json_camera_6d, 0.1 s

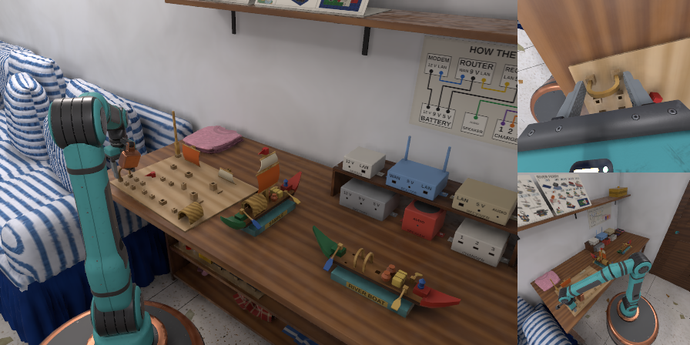R -533 -3 1650, 0 87 48, 69 -36 64, 62. Base. Camera 1609, -1 -88 -48
{"arm": {"position": [-0.533, -0.003, 1.650], "rotation": [-0.728, -0.329, 0.601, 0.685, -0.355, 0.636], "gripper": 0.062}, "base": [0.000, 0.000, 0.000]}

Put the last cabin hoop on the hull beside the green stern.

{"arm": {"position": [-0.533, -0.002, 1.650], "rotation": [-0.728, -0.329, 0.601, 0.685, -0.355, 0.636], "gripper": 0.022}, "base": [0.000, 0.000, 0.000]}
